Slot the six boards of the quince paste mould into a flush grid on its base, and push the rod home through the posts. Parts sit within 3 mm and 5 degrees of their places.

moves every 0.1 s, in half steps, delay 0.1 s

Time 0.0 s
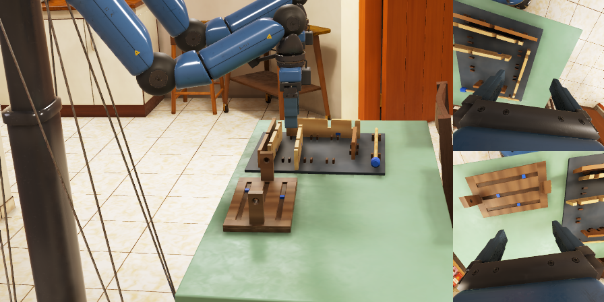C520 R530623649500600500513500599094e454588638 L543623759500600500513500599094e468588747

hold
B502504504
B506513513
B511525526
B516537538
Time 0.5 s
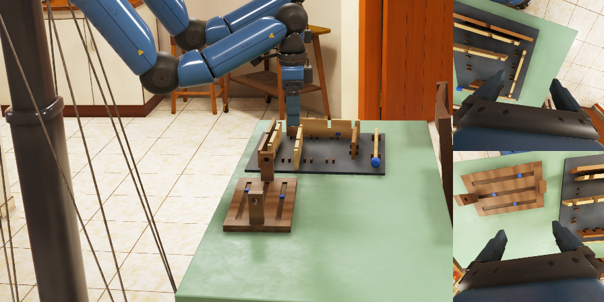C520 R532623654500600501510499600094e456588641 L543622765500600501510499600094e468588750

B520547548
B523553555
B524556558
B523555558
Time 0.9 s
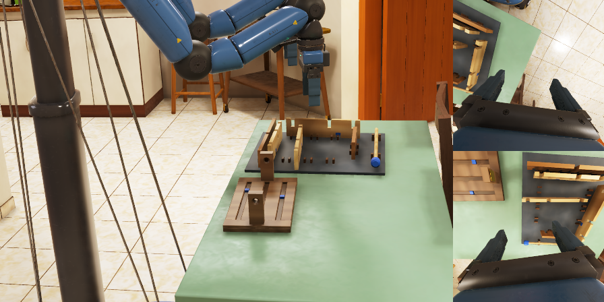C520 R548624698500600500494500600094e472588669 L541624809500600500494500600094e469588778

L494494495 B521551554
B518544548
B515536539
B511525527
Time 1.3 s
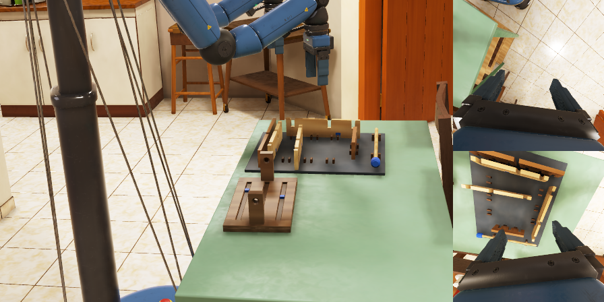C520 R555624744500600499479500598094e486588704 L531624852500600500479500598094e465588812

B506513515
hold
hold
hold
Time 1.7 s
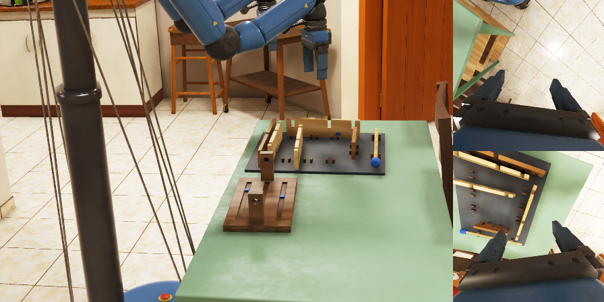C520 R556624755500600499475501597094e489588716 L527624863500600499475501597094e462588822

hold
hold
hold
hold
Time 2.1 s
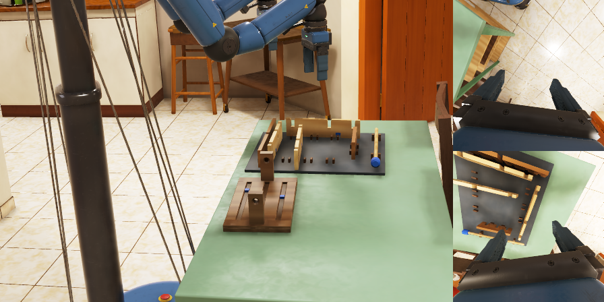C520 R556623753500600500475500597094e489588715 L527623861500600500475500597094e462588821

hold
hold
hold
R501520496500510500460
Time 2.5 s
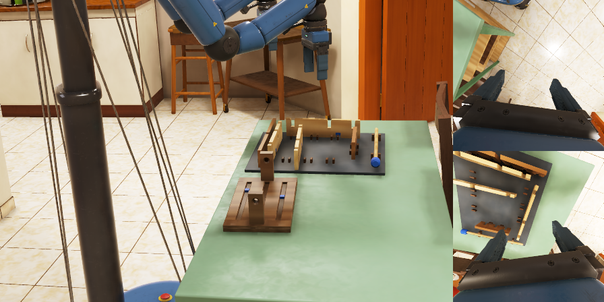C520 R556624754500600500475500597094e489588716 L527623861500600500475500597094e462588822

R505544497500522500460
R507568496500536500460
R512584495500544500500
R512590493500546500500
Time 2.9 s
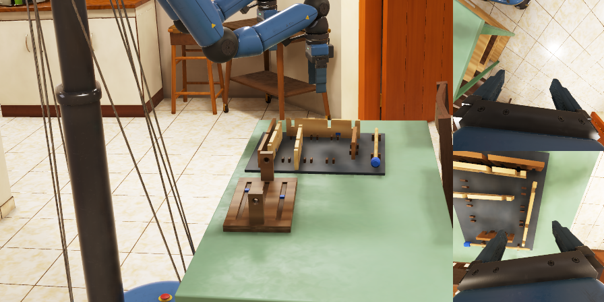C520 R557635753500600500495500600086e488589715 L527623861500600500475500597094e462588822

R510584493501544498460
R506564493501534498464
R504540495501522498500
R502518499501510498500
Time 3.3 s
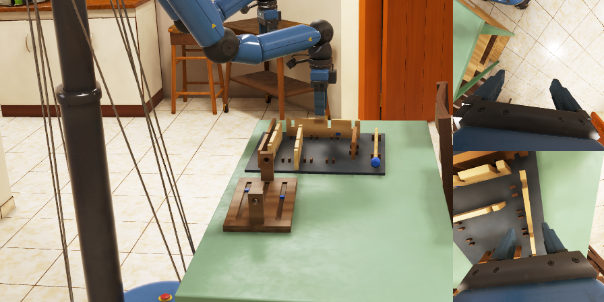C520 R559652751500600500524500597054e489589714 L528623861500600500475500597094e462588822

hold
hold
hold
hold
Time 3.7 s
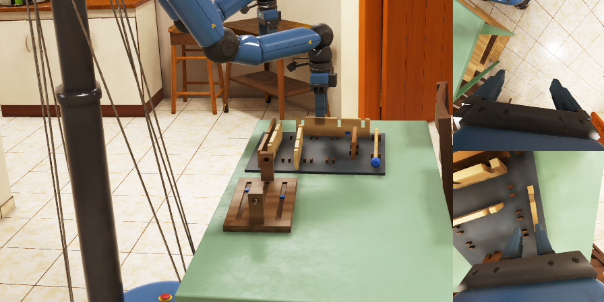C520 R559653751500600500527500596028e489589714 L527623861500600500475500597094e462588822

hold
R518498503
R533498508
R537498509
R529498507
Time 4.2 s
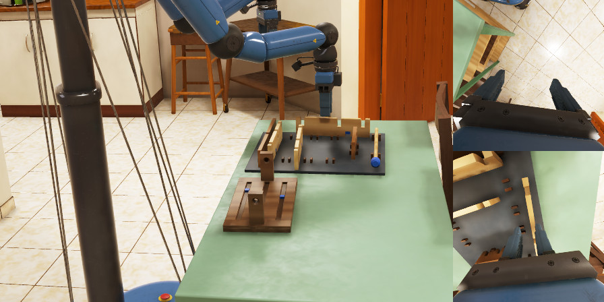C520 R564653752500600500527500596028e492587715 L527623861500600500475500597094e462588822

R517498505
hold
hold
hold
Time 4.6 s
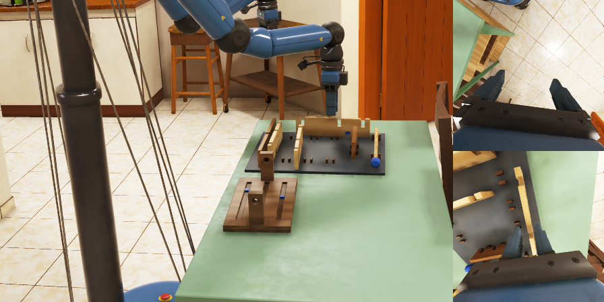C520 R568653753500600500527500596028e497584717 L528623861500600500475500597094e462588822

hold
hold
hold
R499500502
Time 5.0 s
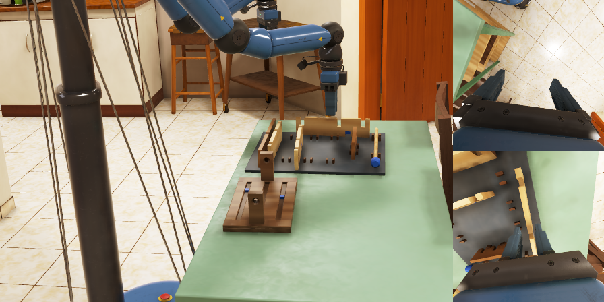C520 R567653753500600500527500596028e496584717 L527623861500600500475500597094e462588822

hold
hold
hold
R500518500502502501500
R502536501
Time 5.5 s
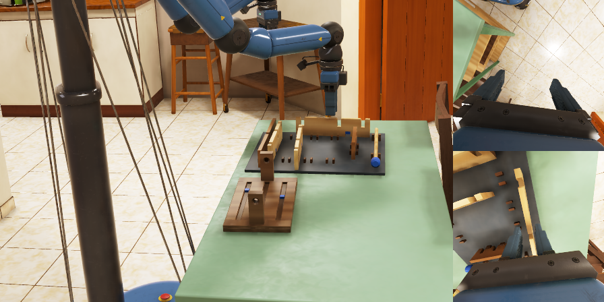C520 R567653753500600500527500596028e496584717 L527623861500600500475500597094e462588822

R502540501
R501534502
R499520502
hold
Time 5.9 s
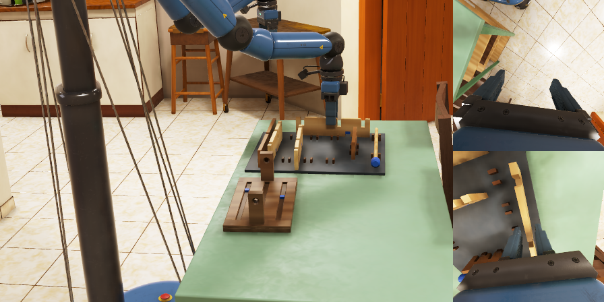C520 R568661754500600501527499596028e499582718 L527623861500600500475500597094e462588822

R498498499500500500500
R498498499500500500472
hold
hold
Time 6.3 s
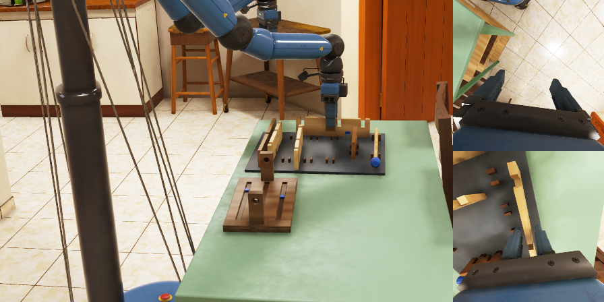C520 R567662754500600501527499596028e499582718 L527623861500600500475500597094e462588822

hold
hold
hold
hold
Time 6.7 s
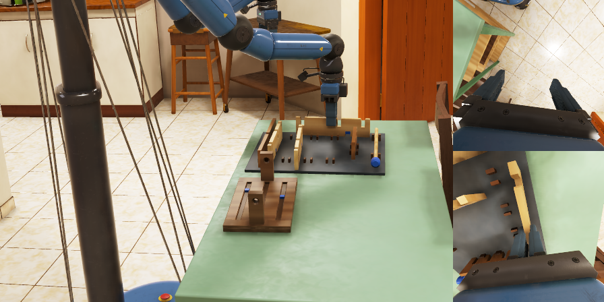C520 R567662754500600501527499596009e499582718 L527623861500600500475500597094e462588822

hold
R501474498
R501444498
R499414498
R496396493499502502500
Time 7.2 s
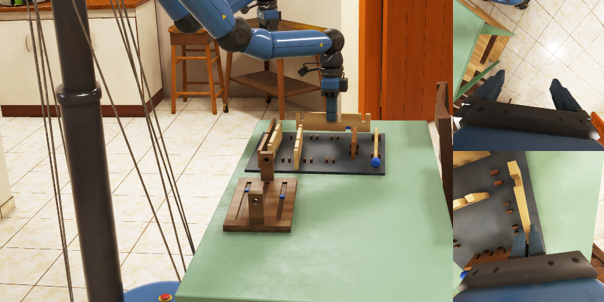C520 R568656753500600501527499596009e497583717 L528623861500600500475500597094e462588822

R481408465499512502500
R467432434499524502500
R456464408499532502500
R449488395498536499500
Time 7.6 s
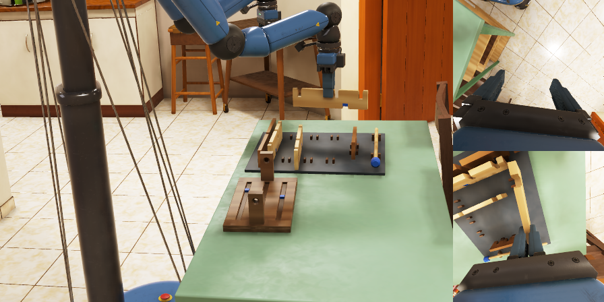C520 R564637746500600501536499593009e492588712 L527624862500600500475500597094e462588822

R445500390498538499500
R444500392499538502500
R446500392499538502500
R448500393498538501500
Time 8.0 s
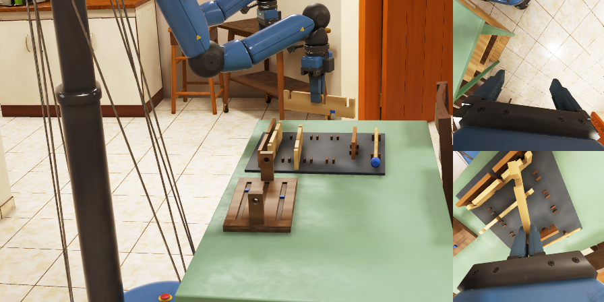C520 R552635723500600501560499580009e478596701 L527623861500600500475500597094e462588822

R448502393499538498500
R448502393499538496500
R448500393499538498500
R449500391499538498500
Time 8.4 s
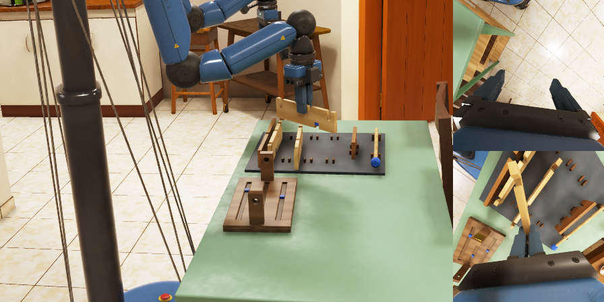C520 R541635700502600501581498559009e463600694 L527623861500600500475500597094e462588822

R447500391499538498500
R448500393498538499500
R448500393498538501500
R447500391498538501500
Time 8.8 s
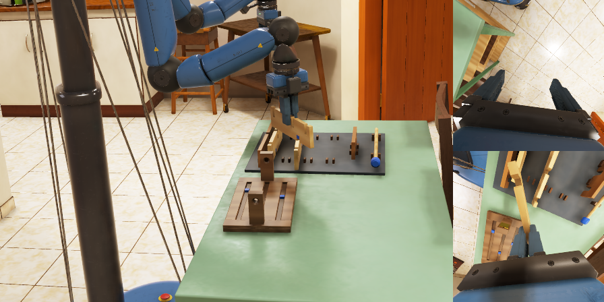C520 R530635676504600500594496534009e453601692 L527623861500600500475500597094e462588822

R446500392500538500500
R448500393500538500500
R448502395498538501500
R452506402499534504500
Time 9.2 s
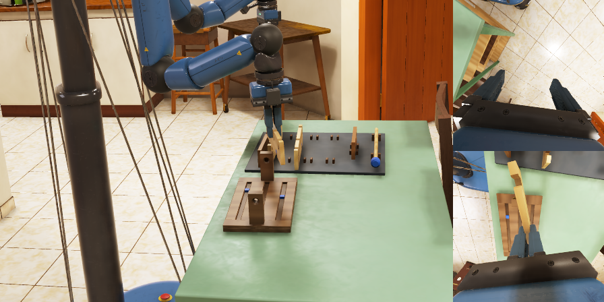C520 R518635653504600500600496506009e450601691 L527623861500600500475500597094e462588822

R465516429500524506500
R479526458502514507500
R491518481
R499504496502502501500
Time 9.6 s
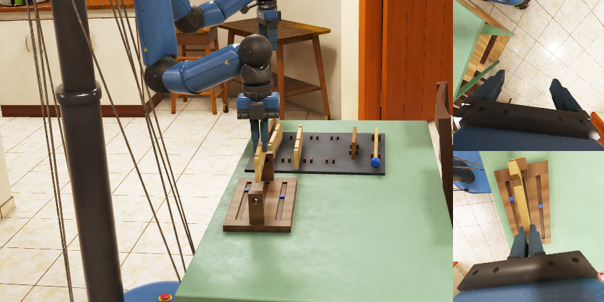C520 R510638637500600500599500487009e453601689 L527623861500600500475500597094e462588822

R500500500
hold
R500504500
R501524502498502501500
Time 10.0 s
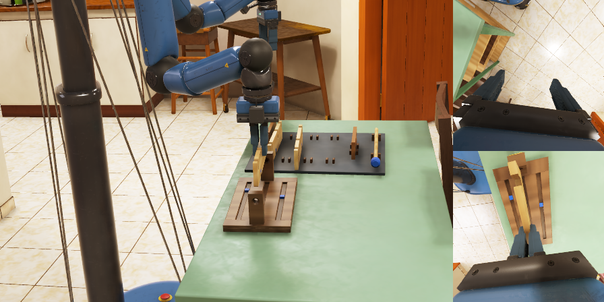C520 R510639637500600501599500486009e453601688 L527623861500600500475500597094e462588822

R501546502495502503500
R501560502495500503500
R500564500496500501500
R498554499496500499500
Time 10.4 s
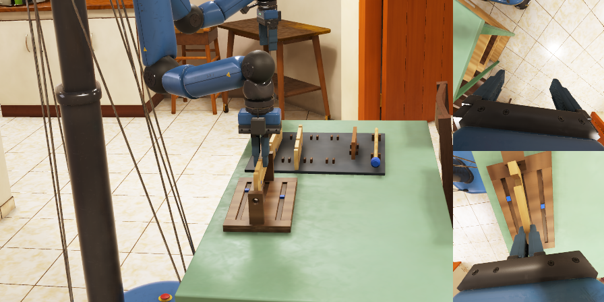C520 R510648637498600498599501485009e451601690 L527623861500600500475500597094e462588822

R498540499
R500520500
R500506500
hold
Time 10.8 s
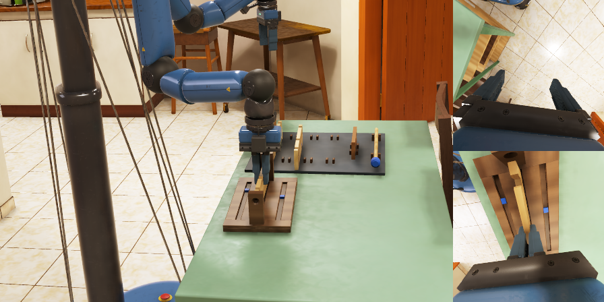C520 R510657637499600497599501485009e450601691 L527623861500600500475500597094e462588822

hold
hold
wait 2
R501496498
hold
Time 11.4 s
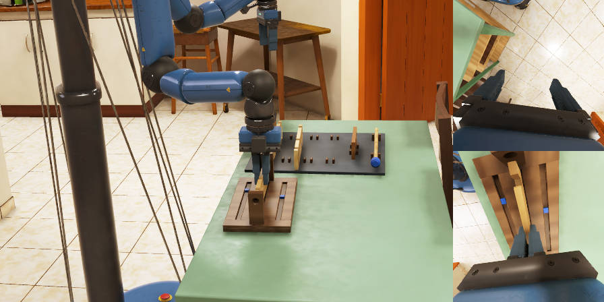C520 R510657637499600497599501485009e450601691 L527623861500600500475500597094e462588822

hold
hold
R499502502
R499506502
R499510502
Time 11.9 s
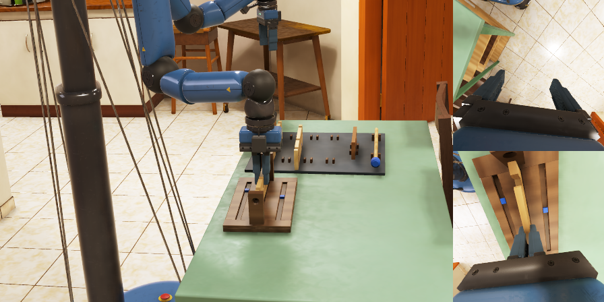C520 R510657637499600497599501485009e450601691 L527623861500600500475500597094e462588822

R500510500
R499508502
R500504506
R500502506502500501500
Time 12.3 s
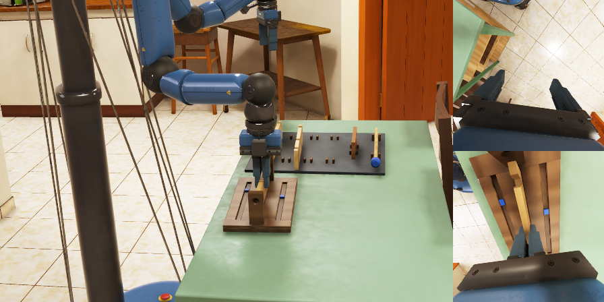C520 R510660637499600497599501485009e450601691 L527623861500600500475500597094e462588822

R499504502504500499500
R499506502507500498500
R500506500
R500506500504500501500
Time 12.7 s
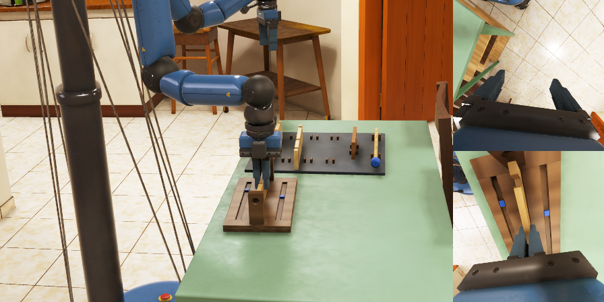C520 R510661637500600500599500485009e450601691 L527623861500600500475500597094e462588822

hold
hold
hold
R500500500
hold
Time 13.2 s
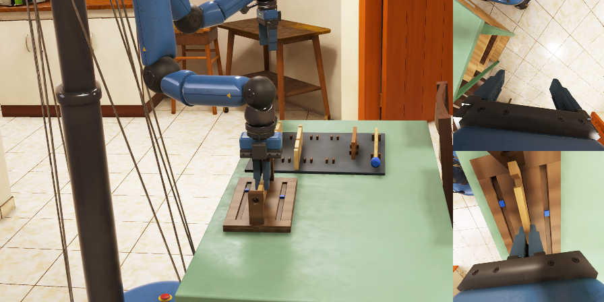C520 R510661637499600501599501485009e451601690 L527623861500600500475500597094e462588822

hold
hold
R500500500500500500513
hold
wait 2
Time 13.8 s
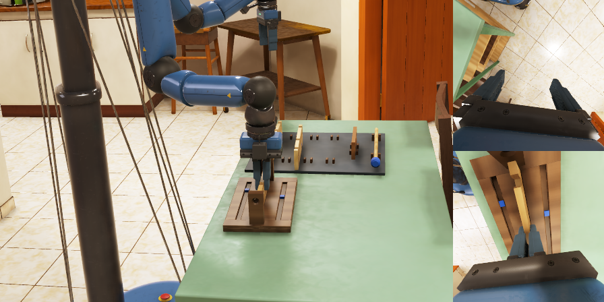C520 R510661637499600501599501485015e451601690 L527623861500600500475500597094e462588822

hold
R500484500
R499460502
R503438511
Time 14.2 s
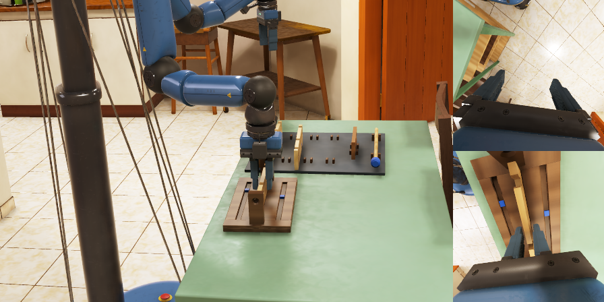C520 R510659637499600501599501485022e451601690 L527623861500600500475500597094e462588822

R509420528
R519436556
R533472587
R540496606
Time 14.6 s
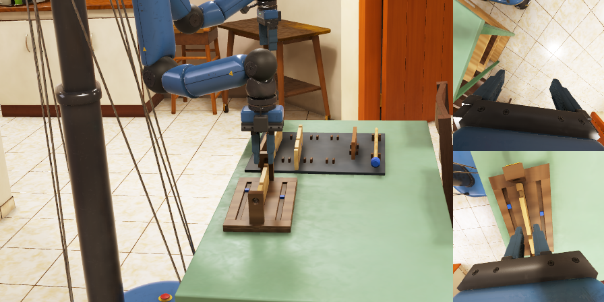C520 R513645644499600500599501485022e450601691 L527623861500600500475500597094e462588822

R541504610501500498506
R540504612
R541504610
R541504610
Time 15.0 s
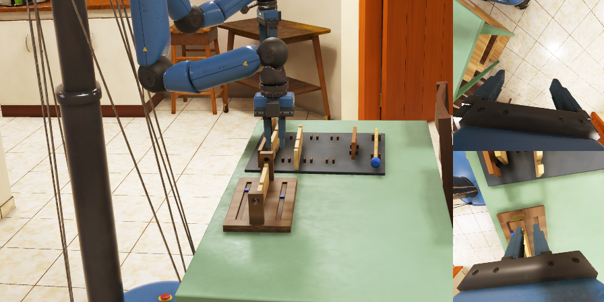C520 R521645668499600500599501485027e447601693 L527623861500600500475500597094e462588822

R543504610
R543504610
R543504610
R541508608
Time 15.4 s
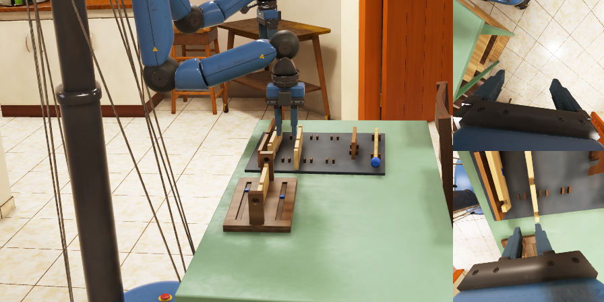C520 R530645692500600500599500485028e452601693 L527623861500600500475500597094e462588822

R539516603
R529526577
R515536542
R506532514
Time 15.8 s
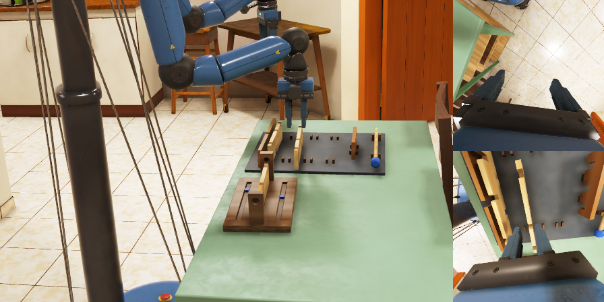C520 R538649713499600500599500485028e461600695 L527623861500600500475500597094e462588822

R501514502
R500502500
hold
hold
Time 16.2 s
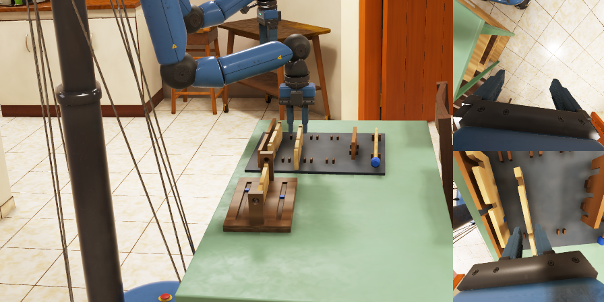C520 R539653715500600500599500485028e462600696 L527623861500600500475500597094e462588822

R500510500
R502528501498502499500
R502538501
R502538501
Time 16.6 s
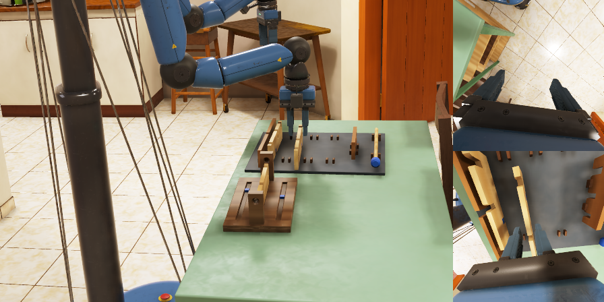C520 R539656715500600500599500485028e462600696 L527623861500600500475500597094e462588822

R500526500
R500510500
hold
R498500501500500500472
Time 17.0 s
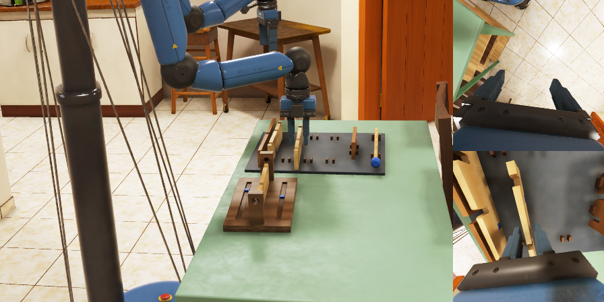C520 R539662715500600500599500484028e462600696 L527623861500600500475500597094e462588822

hold
R500498500
hold
hold
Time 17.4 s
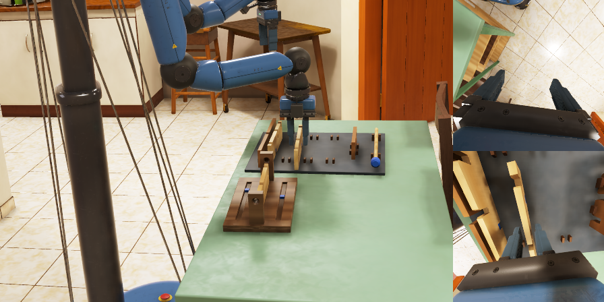C520 R539662715500600500599500484028e462600696 L527623861500600500475500597094e462588822

hold
hold
hold
R500474500
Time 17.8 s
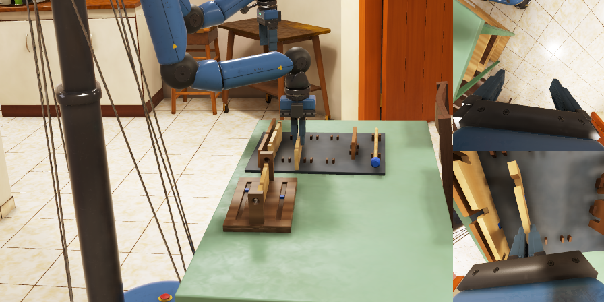C520 R539662715500600500599500484009e462600696 L527623861500600500475500597094e462588822

R500446500
R500418500
R496400493
R489408466501500498500
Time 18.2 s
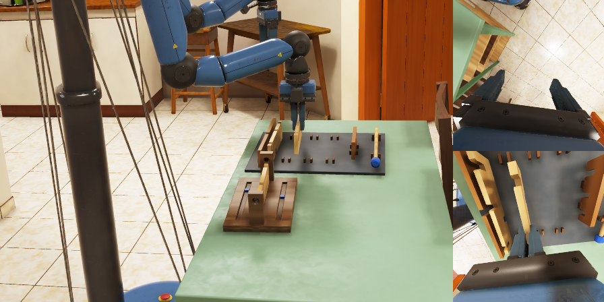C520 R539648715500600500599500484009e462600696 L527623861500600500475500597094e462588822

R480430434
R471462408501500498500
R465486394499500496500
R462498389
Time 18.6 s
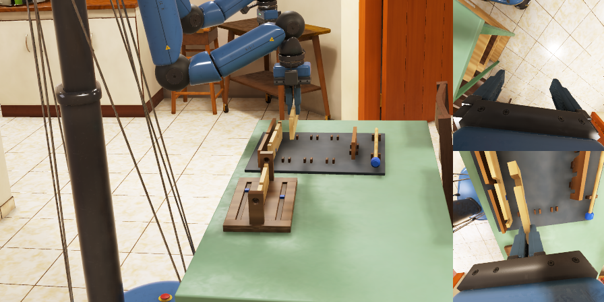C520 R535635699503600501599497484009e458601694 L527624861500600500475500597094e462588822

R460500388
R459500390496498501500
R457500391
R455498391
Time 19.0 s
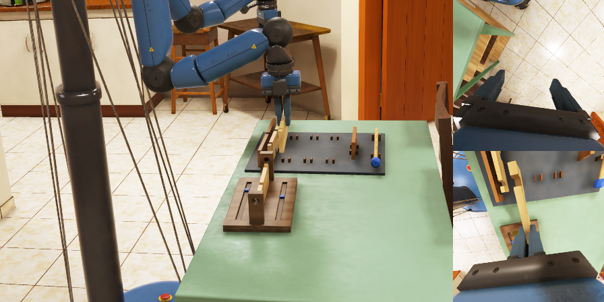C520 R526635675504600500599496485009e450601692 L527623861500600500475500597094e462588822

R449500391
R443500396496500501500
R436500400
R425502413497500503500
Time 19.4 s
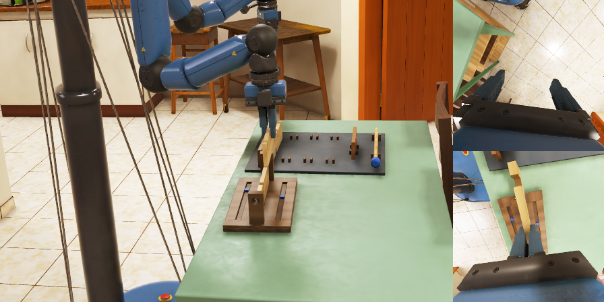C520 R515635652504600499599496485009e448601693 L527623861500600500475500597094e462588822

R422506431499500504500
R438516457501500504500
R461524478502500507500
R481518492503500505500
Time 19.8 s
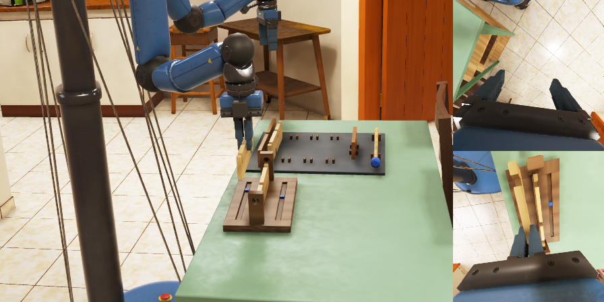C520 R501636640502600499599497485009e446601695 L527623861500600500475500597094e462588822

hold
hold
hold
hold
hold
